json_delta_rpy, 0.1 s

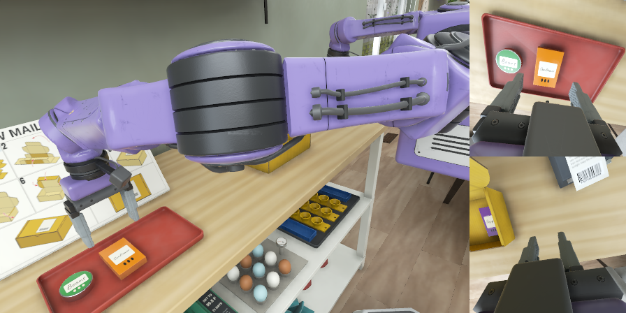R 504 -256 171, 26 0 -97, 1 -100 0, 36. L 488 577 94, 1 0 -100, 7 -100 0, 82. Base. Camera -9 668 423, 68 -59 -43, -69 -72 -10

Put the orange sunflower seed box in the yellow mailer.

{"left": {"position": {"x": 0.4, "y": 0.2, "z": -14.7}, "grip": 0.85}}
